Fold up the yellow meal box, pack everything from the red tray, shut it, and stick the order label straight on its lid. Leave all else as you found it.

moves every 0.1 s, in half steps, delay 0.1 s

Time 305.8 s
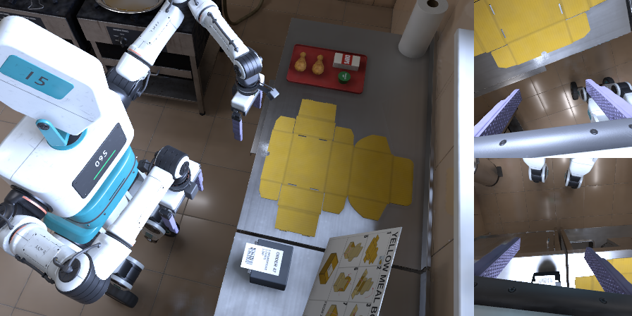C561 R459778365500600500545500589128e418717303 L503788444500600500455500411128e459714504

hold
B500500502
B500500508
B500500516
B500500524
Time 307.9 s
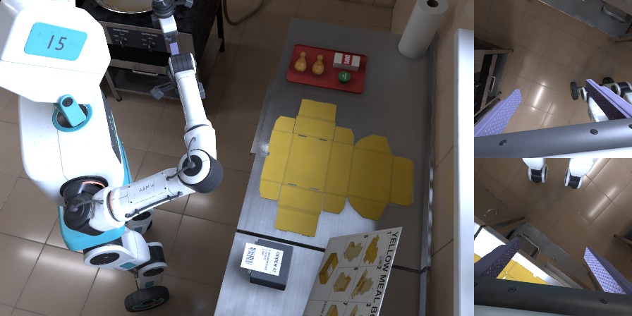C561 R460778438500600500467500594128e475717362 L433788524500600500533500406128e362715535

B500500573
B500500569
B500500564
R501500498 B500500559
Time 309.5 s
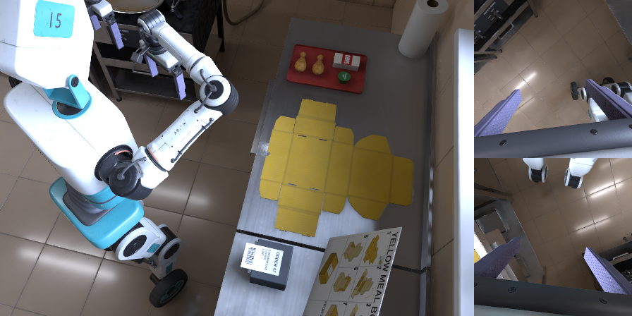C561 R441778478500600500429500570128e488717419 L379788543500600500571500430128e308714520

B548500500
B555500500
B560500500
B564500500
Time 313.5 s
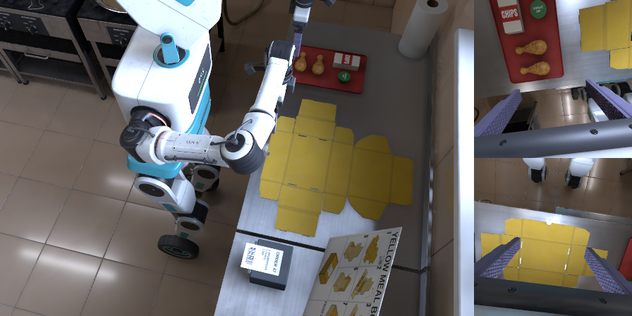C561 R525778444500600500524500597128e499717375 L550789531500600500476500403128e493714580

L499500502
hold
hold
hold
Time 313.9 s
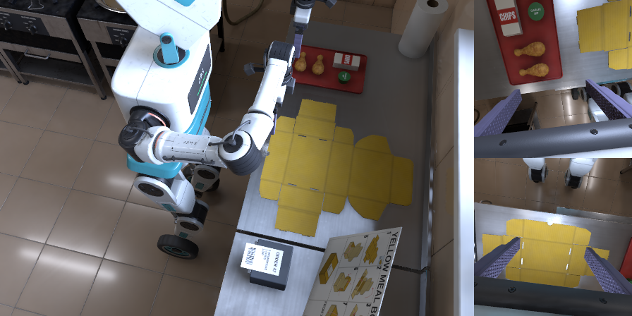C561 R525778444500600500525500597128e498717374 L551789530500600500475500403128e495714580

R520516472500500500486 L538490496503518480496
R537534446500500500471 L575478491508536463491
R544540435 L586472487509542457500
R543538437500500500460 L588472488508544454486
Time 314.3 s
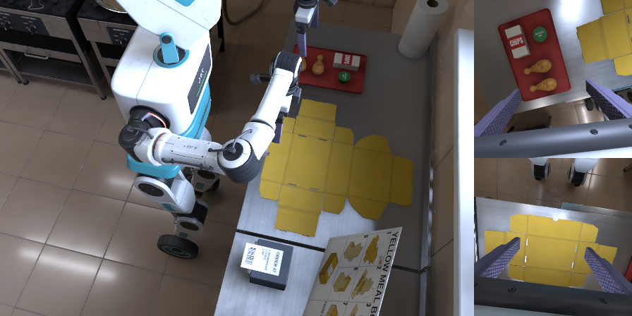C561 R530783436500600500525500597128e497720370 L561785529518598502459510409124e495713579

R543538439500500500464 L588472488508544454500
R543538439500500500471 L587472485507542456496
R543538437 L585470483507542456500
R543538437499500498486 L581468484508542454494
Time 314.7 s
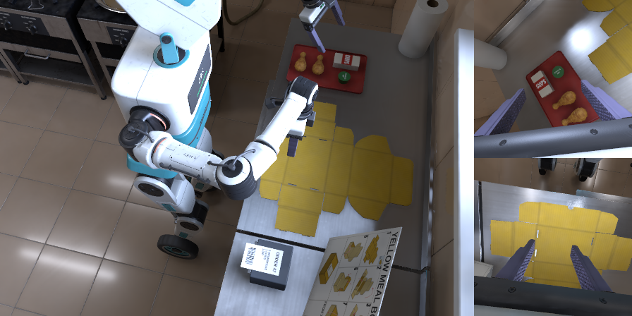C561 R541793421499600501525500597071e495728361 L583778526553585495437536431110e494717582

R543538437 L571464483512542456500
R543538437500500500485 L559460480516540457493
R543538437 L545458479519540458500
R543538437498500499486 L535454478521540458492
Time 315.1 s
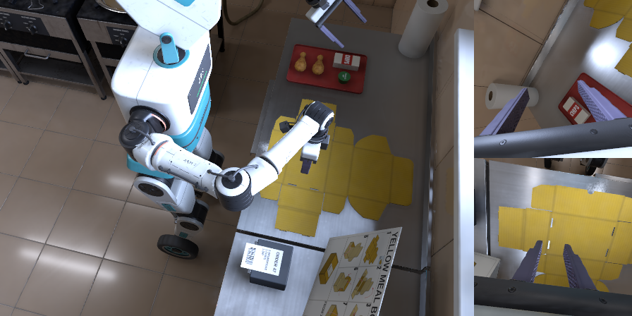C561 R551801406499600501525500597042e494734358 L597770521574565483435564459097e492723585

R543538439 L531452477521540458500
R543538439499500498486 L527452476521538458492
R543538439 L517454474523536459500
R543538439501498498486 L505458472526536457491
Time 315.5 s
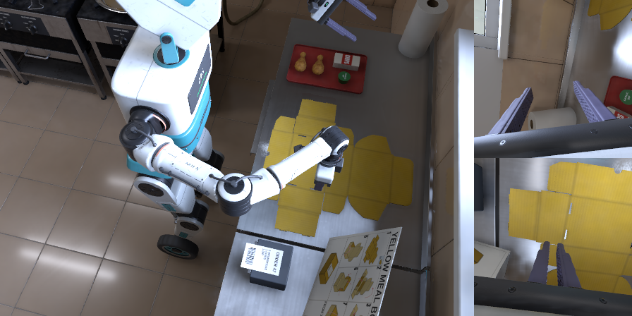C561 R559809394500600500525500597014e494738357 L602760517584546470449585486081e490728587

R542544441 L497460472528536458500
R541550447 L494464469528534458490
R532562463 L488466466526534455500
R523570481 L484472467526534457490
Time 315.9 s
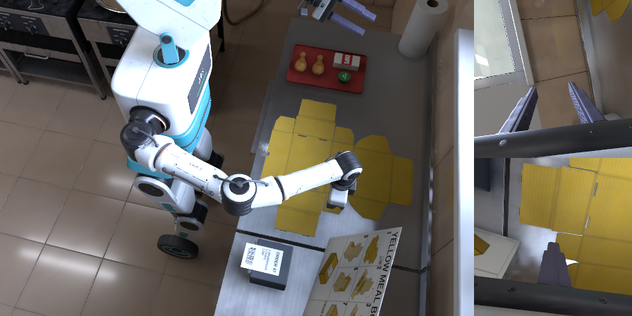C561 R568819382500600501524499597000e496744360 L601752510585526455480597516062e487735590

R512546493 L480478472525528461500
L478484474522524464500
L476488473520522470490
L483494479514516477500
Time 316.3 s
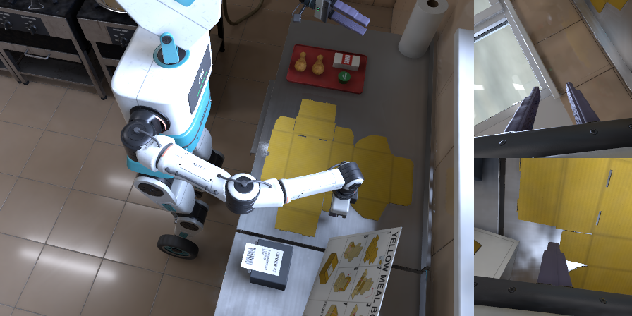C561 R570827381500600500524500597000e498749363 L596747503579510439516592536042e485745591

L488498484511512482500
L487500486510512484500
L487498486510512484500
L487500486510510486500
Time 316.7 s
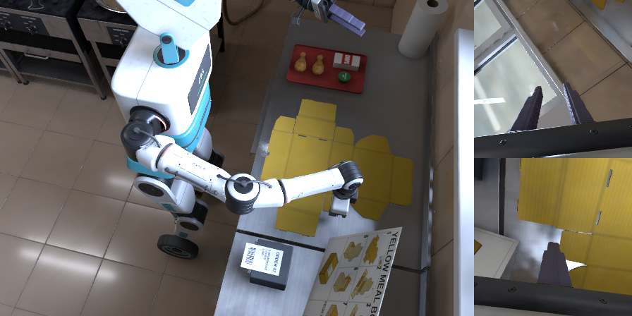C561 R570827381500600500524500597000e498749363 L593746500575506434529587540042e484747591

L487498486510512484489e501512498
L480500480512516476500
L472500472516520471500
L471500470516520471500
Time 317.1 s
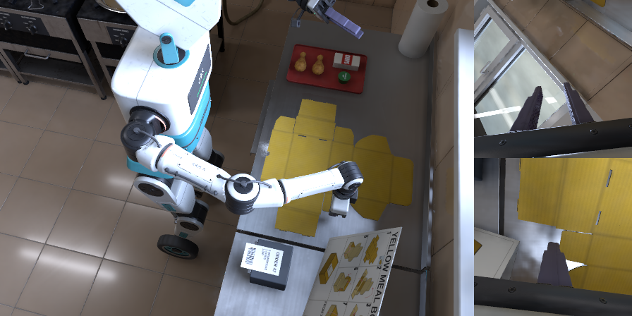C561 R570827381500600500524500597000e498749363 L589746495567500426548576544031e485759590

L477504475512514478488e508594471
L486504484508508486500e508576471
L488502489505508489500e509574465
L488502489505508489500e514590448
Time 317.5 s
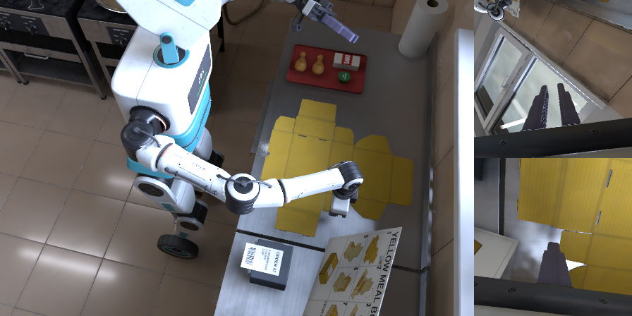C561 R570827381500600500524500597000e498749363 L585747491561498421560566545019e486773585

L490504489505506489500e520604425
L487500488506506491500e529618390
L488502489505504495500e541616352
L494508490e535578375
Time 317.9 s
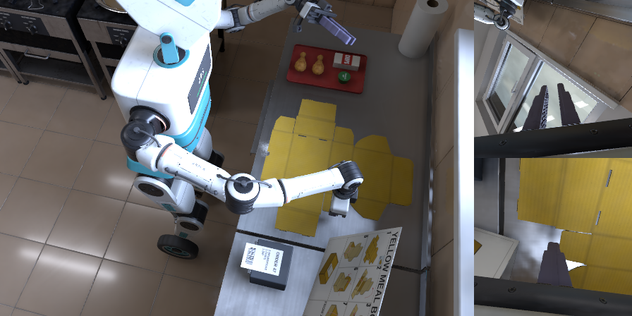C561 R570827381500600500524500597000e498749363 L583747489557497418568559544019e493802559

L500508494502500501500e515530442
hold
hold
hold
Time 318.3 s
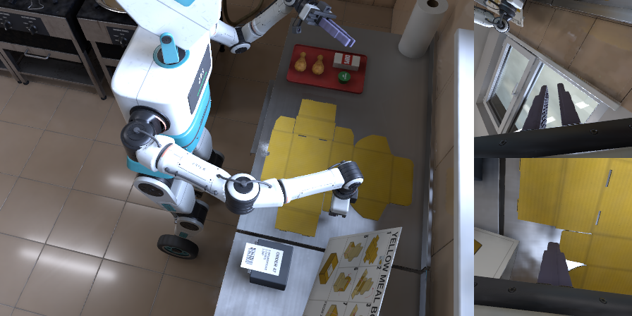C561 R570827381500600500524500597000e498749363 L582748488557497418568558545019e495806552

hold
L501500498
L505498497
L512494495501498498500
L519492491499494496500e508494500
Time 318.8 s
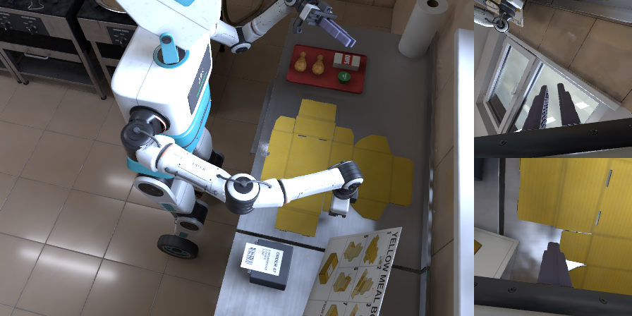C561 R570827381500600500524500597000e498749363 L584747487557497418568558545019e496805552

L526490486500492494500e510492501
L533486484500492492500e516490500
L539482479499490489500e521488499
L542480476499488487500e523486500
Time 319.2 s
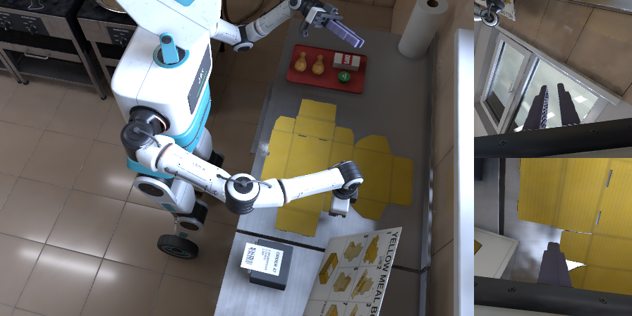C561 R570827381500600500524500597000e498749363 L590745484561494421568555549019e498804552

L542476474502488486500e525482500
L543472470503486482500e527478501
L542470466502486476500e527476501
L539468463503486472500e527476499
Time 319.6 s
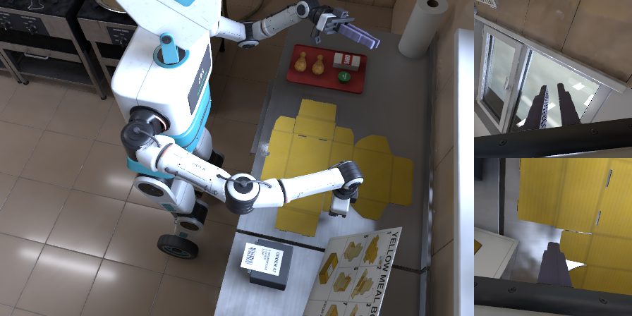C561 R570827381500600500524500597000e498749363 L600739478568487427569545556019e504799552

L533464461506486470500e529472499
L524462457507488465500e531468502
L513462450508492461500e530466504
L502464447511494457500e530464504
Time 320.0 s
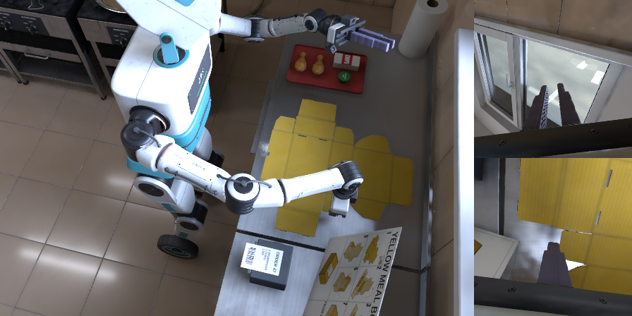C561 R570827381500600500524500597000e498749363 L606731468569473433572524565019e511793552

L490466444513496452500e528462503
L478468443514500446500
L467472444515502442500e530454506
L461478451518506439500e529454501
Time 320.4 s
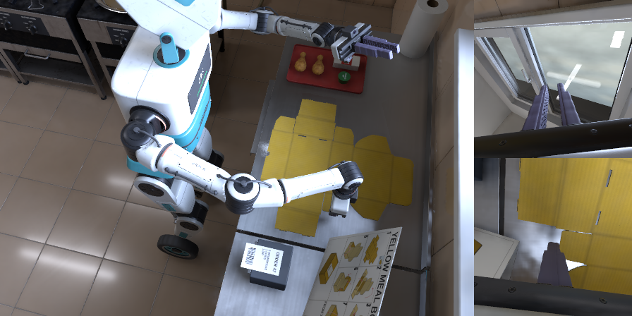C561 R570827381500600500524500597000e498749363 L603723455556455430573488567019e517784553

L458486456523512438500e530450497
L458498464526516439500e527446499
L461518467532518442500e526446496
L464542466540520450500e525450490
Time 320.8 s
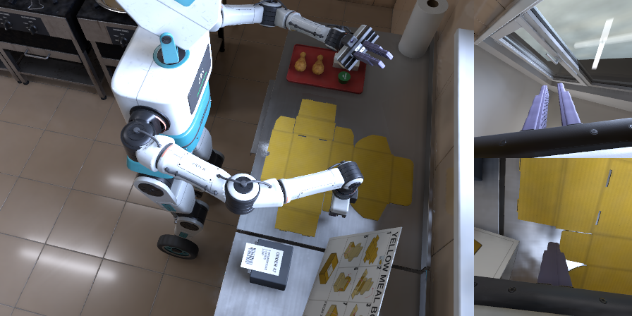C561 R570827381500600500524500597000e498749363 L594722446526450418563444554019e523774553

L467568460549522457500e522456485
L466596456556524461500e524454479
L466622456562524467500e523454477
L463644461568524468500
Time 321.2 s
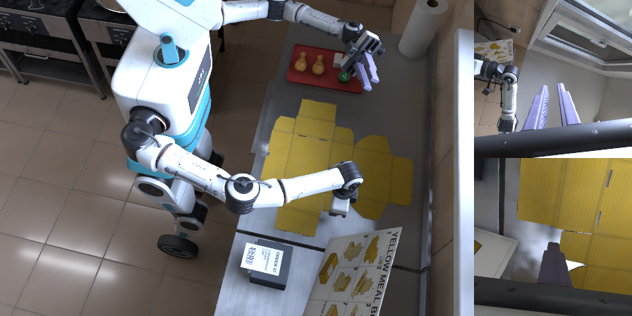C561 R570827381500600500524500597000e498749363 L586744436495488401543410509019e530761548

L462660471572526469500
L466666487574526470500
L473664507574526470500
L482654530572526469500
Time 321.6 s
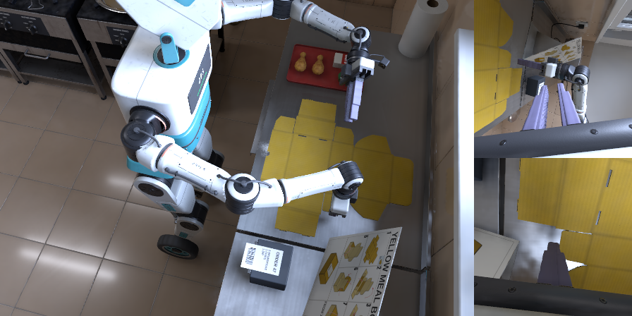C561 R570827381500600500524500597000e498749363 L578780433479544413518414452019e535753540

L495636552570524469500
L509612568568522470500
Re502500501 L521588578565518474500e508456463
L530566584559516474500e507460467
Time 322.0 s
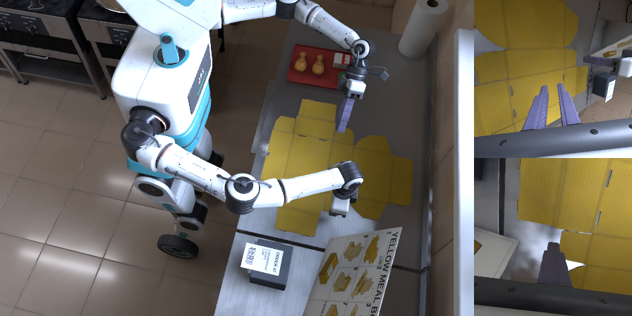C561 R570827381500600500524500597000e498749363 L579803445480581445494443418019e536747534

L534546583554512477500e504466470
L535528579546508481500e503470472
L534514569539508483500
L530506558533506484500
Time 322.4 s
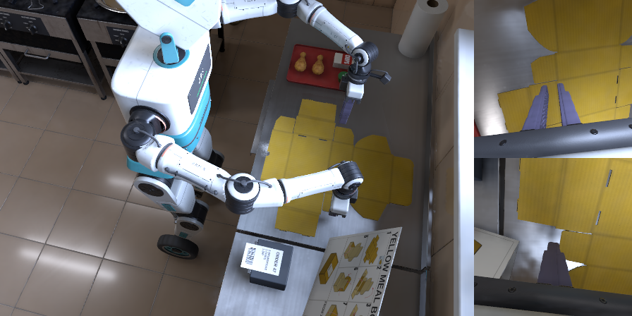C561 R570827381500600500524500597000e498749363 L586812463492598482480480404019e537739527

L523500545526504488500
L516498533517502492500
L509498519510502494500
L504500507
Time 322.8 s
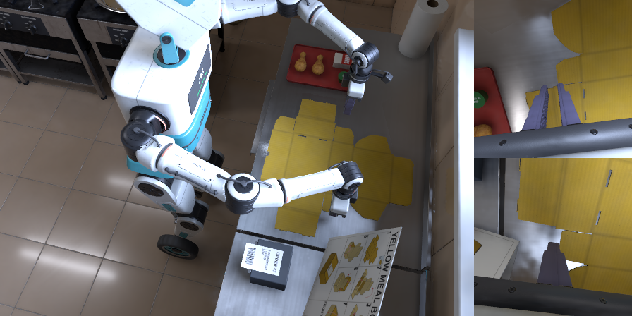C561 R570827381500600500524500597000e498749363 L591813473500600500476500403019e537735525

hold
hold
hold
L502528499500500500491
L507556498499500502481
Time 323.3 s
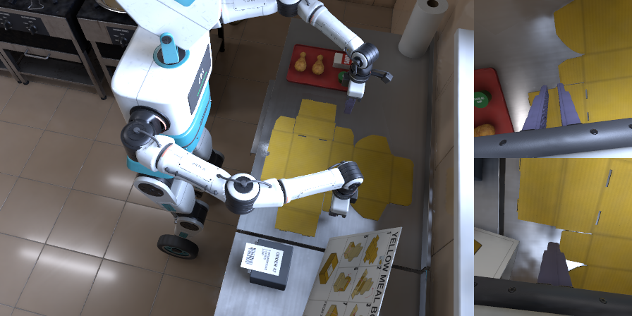C561 R570827381500600500524500597000e498749363 L592813473500600500475500403019e537737524

L509568496
L509560496500498500500
L504536499
hold
